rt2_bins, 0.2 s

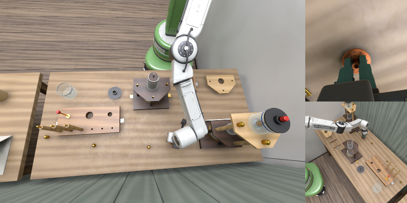R 963 -41 744, 0 0 -100, -12 -99 0, 15. Base. Camera 1009 -209 1541, -31 4 -95, -7 100 7

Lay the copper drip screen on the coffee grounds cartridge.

0 119 123 152 128 128 128 255 128 128 128
